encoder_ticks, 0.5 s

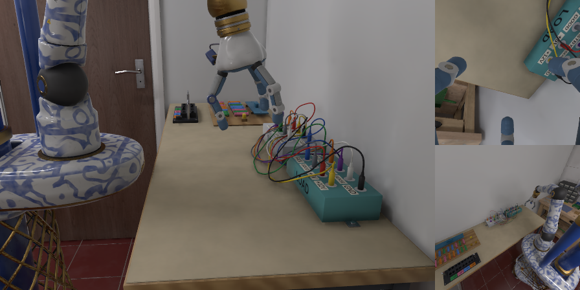R joints 43 14 11 101 6 52 -36, 480 -237 1069, 26 0 -97, 97 0 26, 103, tips 0 -60 146, 51 30 146, -52 30 146. Torso joints 539. Base. Camera 361 -862 1215, 8 95 -31, 100 -8 0
2539,2213,2177,3196,2120,2643,1640,103,0,-60,146,51,30,146,-52,30,146,539,0,0,2048

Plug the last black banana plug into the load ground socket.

done
